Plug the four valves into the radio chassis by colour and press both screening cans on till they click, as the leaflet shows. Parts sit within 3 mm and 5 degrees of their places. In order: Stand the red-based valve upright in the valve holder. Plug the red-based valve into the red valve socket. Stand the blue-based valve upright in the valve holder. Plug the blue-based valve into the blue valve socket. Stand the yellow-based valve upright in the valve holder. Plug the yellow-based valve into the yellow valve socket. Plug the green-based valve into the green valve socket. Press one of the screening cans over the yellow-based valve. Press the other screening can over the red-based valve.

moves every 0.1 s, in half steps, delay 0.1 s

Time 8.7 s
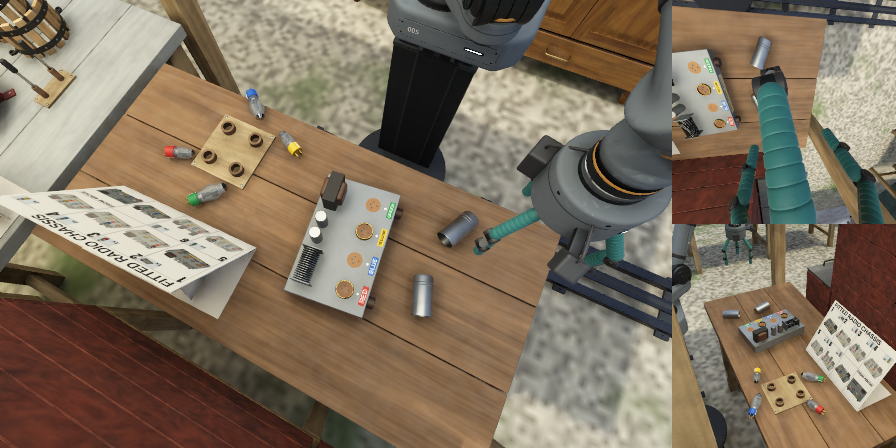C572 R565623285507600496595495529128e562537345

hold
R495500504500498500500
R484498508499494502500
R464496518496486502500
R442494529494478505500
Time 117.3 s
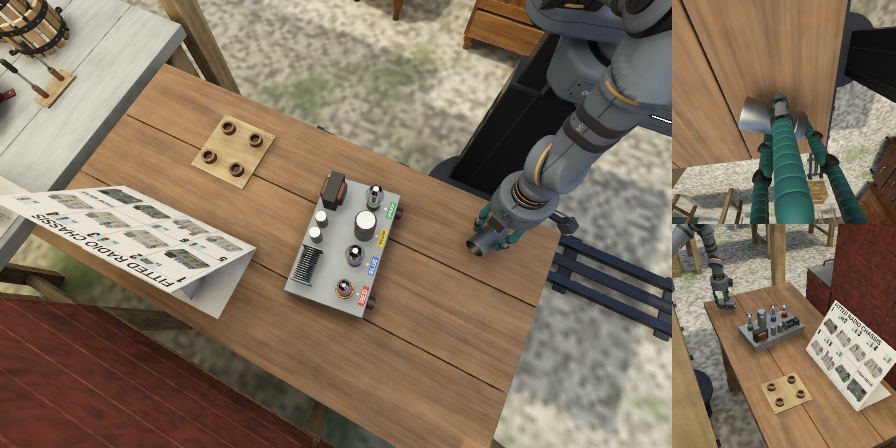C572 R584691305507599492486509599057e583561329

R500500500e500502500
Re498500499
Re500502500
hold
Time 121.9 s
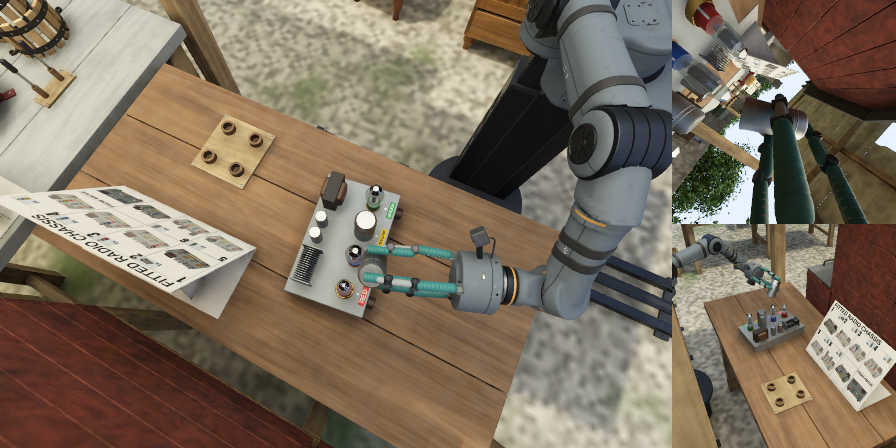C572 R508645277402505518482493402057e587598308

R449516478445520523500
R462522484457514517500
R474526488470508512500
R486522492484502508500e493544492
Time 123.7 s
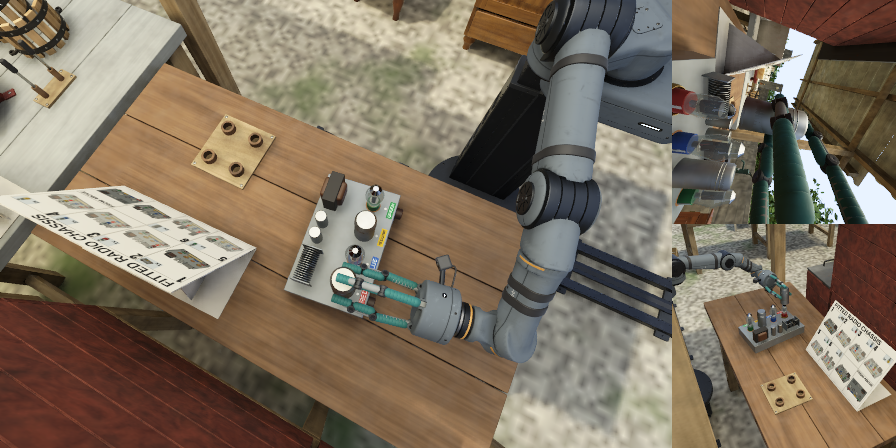C572 R497654274405499533472451418057e578622297

R499562502
R500566497
R500562497
R501546498
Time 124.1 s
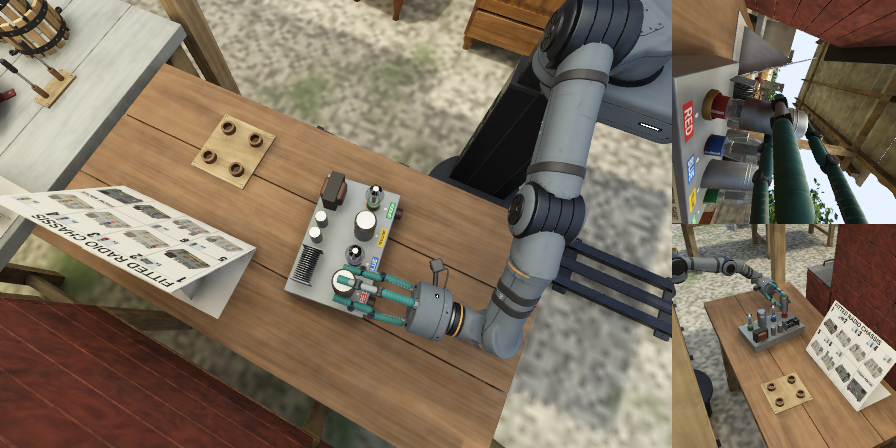C572 R497667275406499533471451418057e579631295

R500532500
R500520500
R500512500
hold
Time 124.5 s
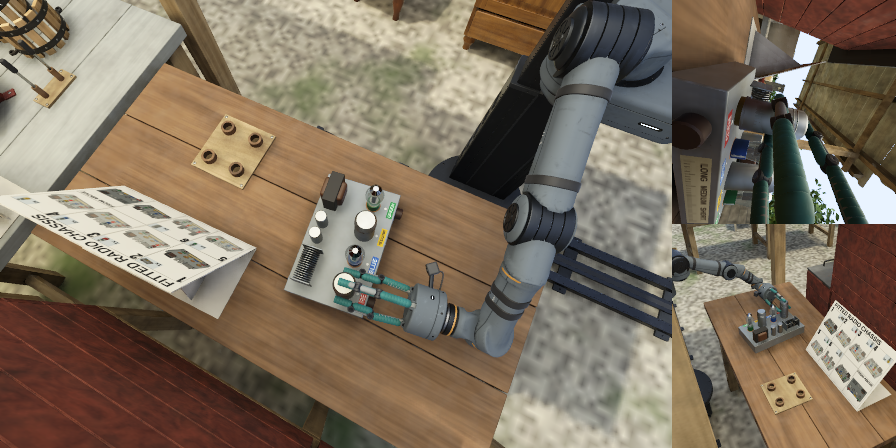C572 R497675275405499533472451418057e580638294

R500502500
hold
hold
R500506500
R500514500
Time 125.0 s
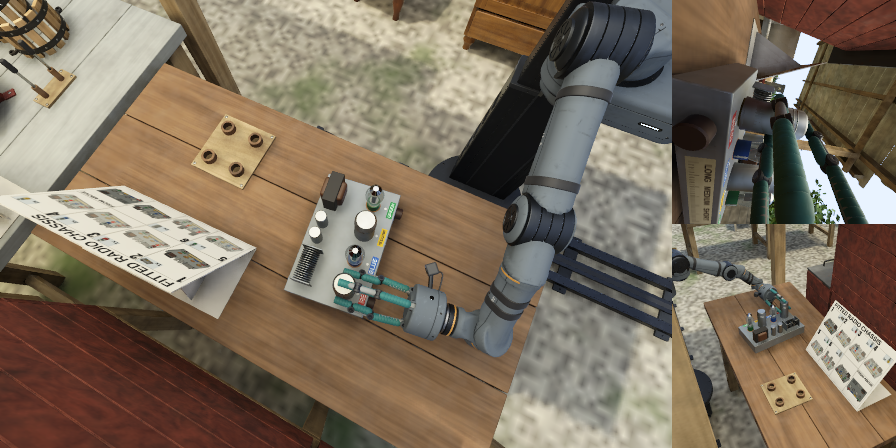C572 R497676275405500533472451418057e580639294

R500518500
R500526500
R498528499
R500528500
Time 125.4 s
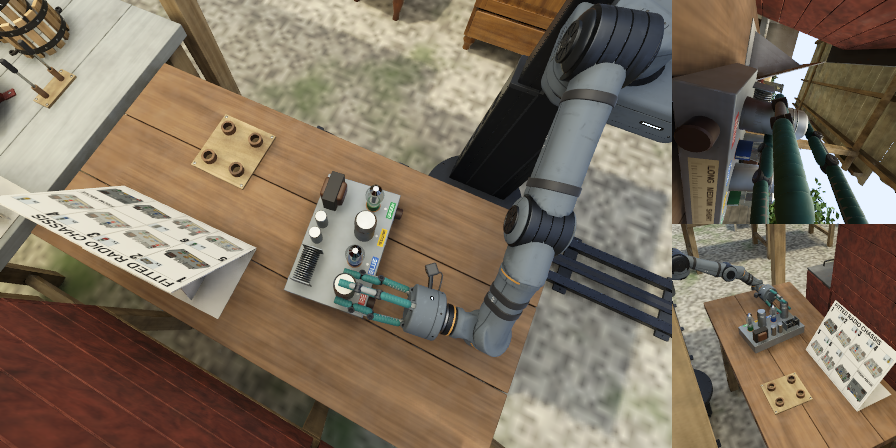C572 R497676275405498533473451417057e581641293

hold
hold
R500518500e501504508
R500510500
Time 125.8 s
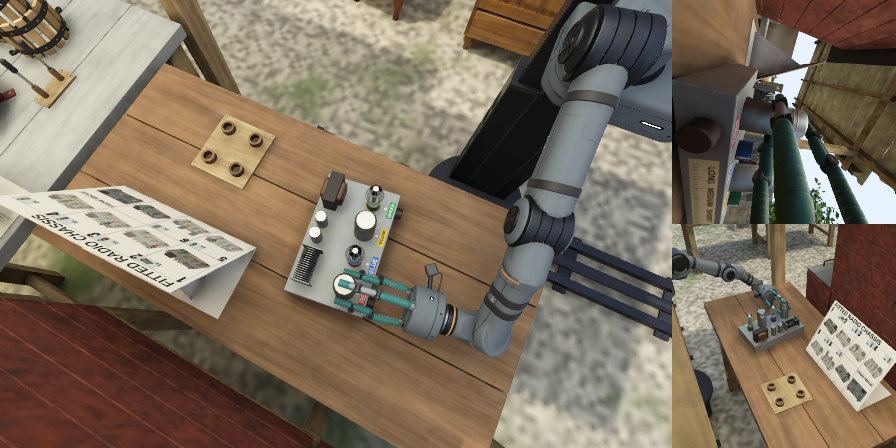C572 R497676275405498533473451417057e581641294

R500502500
R502494501
R502492501
hold
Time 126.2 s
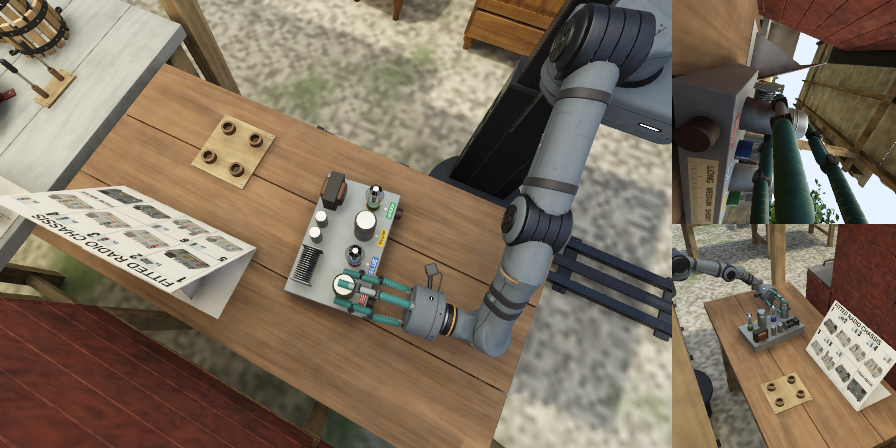C572 R497676275405500533472451417057e580639295

hold
R502492501500500500515
hold
hold
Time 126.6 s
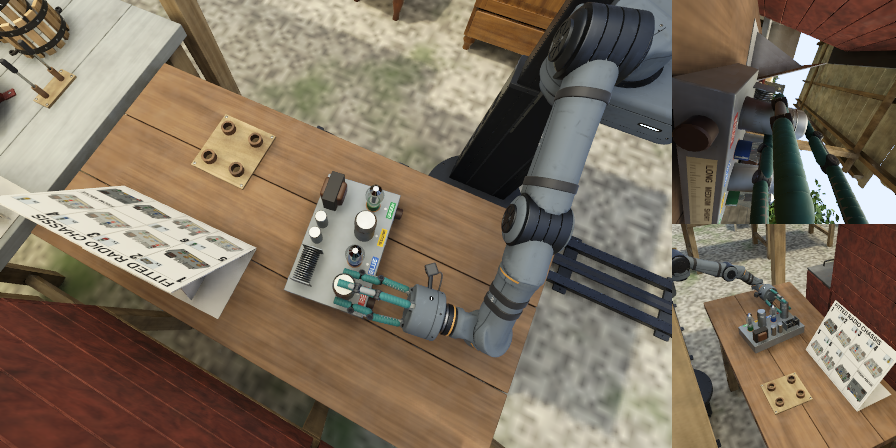C572 R497675275405500533472451417063e580639295

hold
hold
hold
hold
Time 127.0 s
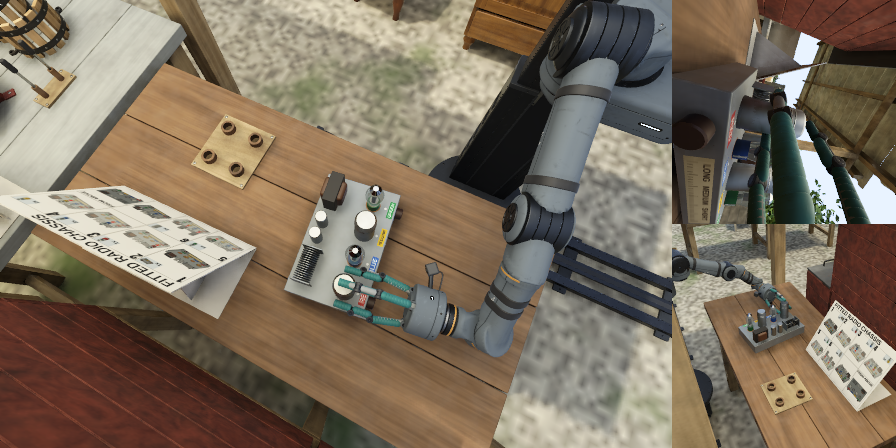C572 R497675275405500533472451417072e580639295

hold
hold
R504496498
R508492496
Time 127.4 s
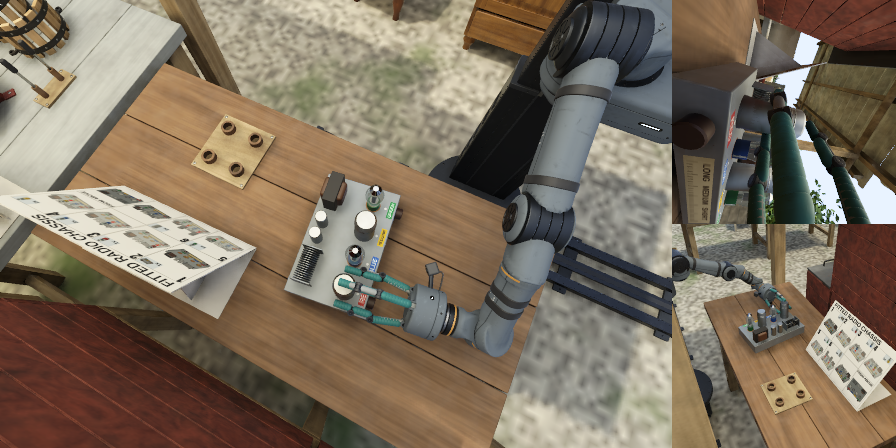C572 R497675275405500533472451417072e580638295

R518484493
R526474492
R534462488
R540452488499500502528
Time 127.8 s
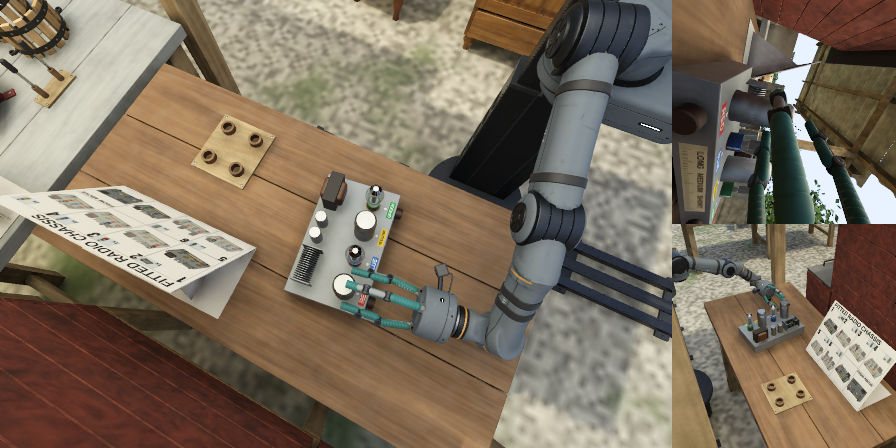C572 R502669273405500532472451417072e583633294

R544442486e522454497
R545436487500502500500e523452493
R543438487e523452490
R540446488e522458494
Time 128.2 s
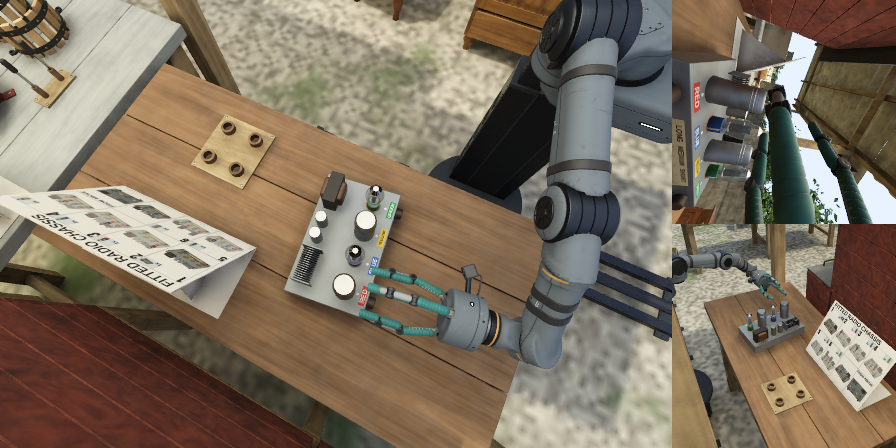C572 R511658270405500532472451417087e587624293

R529460492
R515474497
R504488498
R501498498
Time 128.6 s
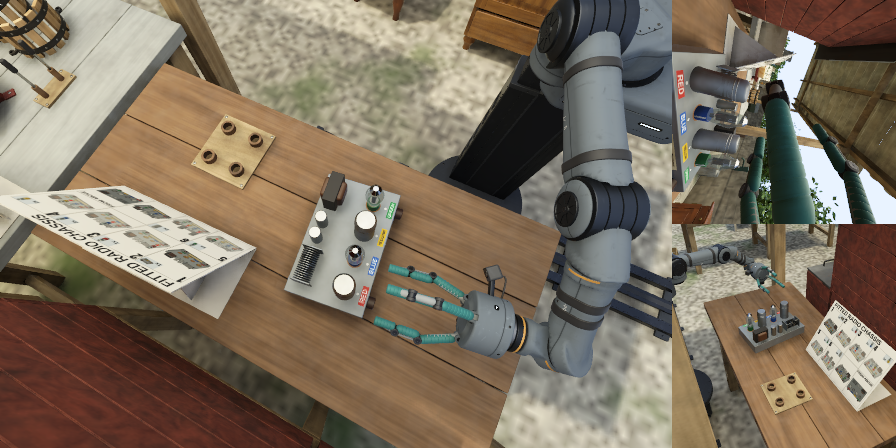C572 R516650268405500532472451417100e590617293

hold
hold
hold
hold
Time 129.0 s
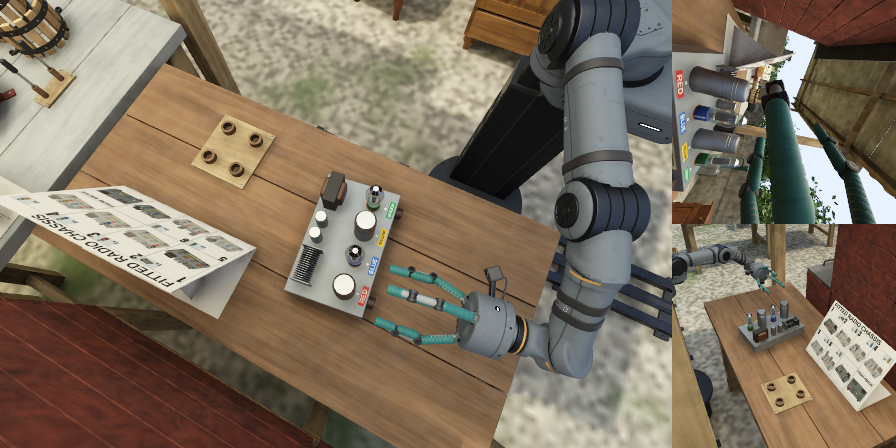C572 R516650268405500533472451417100e590617292

R500500500
hold
hold
hold
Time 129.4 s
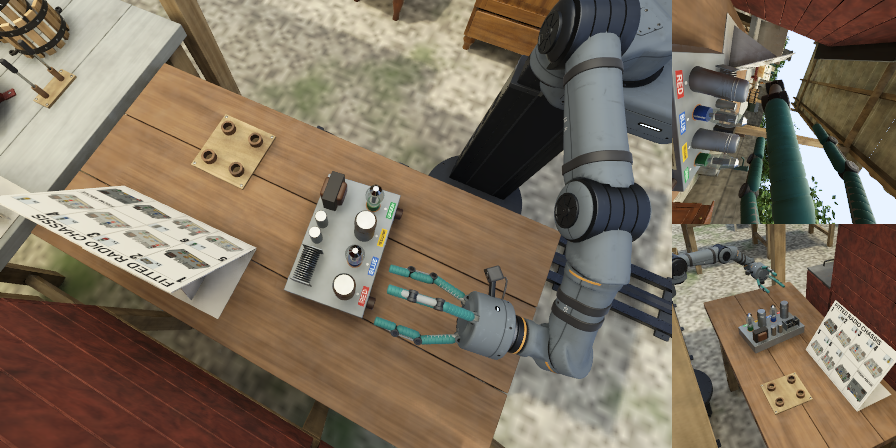C572 R516650268405500533472451417100e590617292

hold
hold
hold
hold
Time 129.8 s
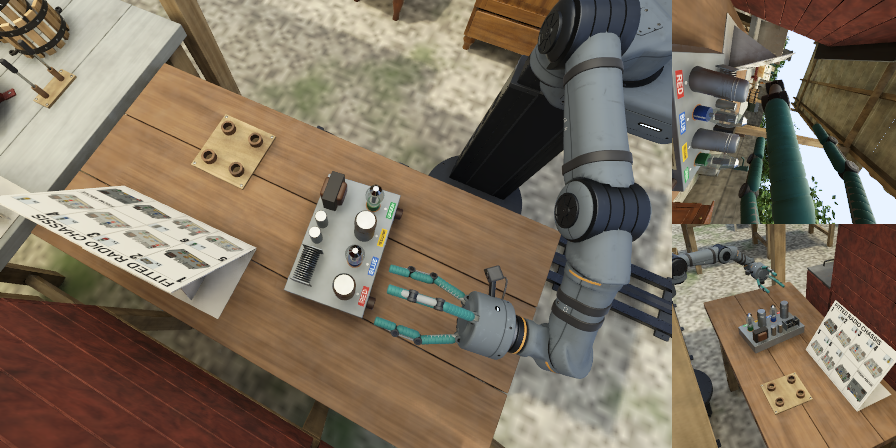C572 R516650268405500533472451417100e590617292

done
